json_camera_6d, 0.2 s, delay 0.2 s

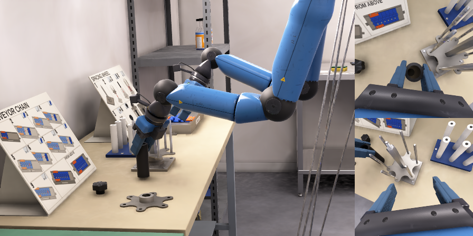R 3 -13 1937, -52 86 -2, -32 -17 93, 88. L -112 92 1746, -36 73 57, 72 -17 67, 37. Base. Camera 517, -5 -98 -19
{"right": {"position": [0.003, -0.013, 1.937], "rotation": [-0.796, -0.487, -0.359, -0.318, -0.168, 0.933], "gripper": 0.088}, "left": {"position": [-0.112, 0.092, 1.746], "rotation": [-0.595, -0.656, 0.464, 0.718, -0.174, 0.674], "gripper": 0.037}, "base": [0.000, 0.000, 0.000]}

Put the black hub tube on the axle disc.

{"right": {"position": [0.003, -0.013, 1.937], "rotation": [-0.796, -0.487, -0.359, -0.318, -0.168, 0.933], "gripper": 0.088}, "left": {"position": [-0.114, 0.011, 1.742], "rotation": [-0.560, -0.665, 0.495, 0.757, -0.167, 0.632], "gripper": 0.025}, "base": [0.000, 0.000, 0.000]}
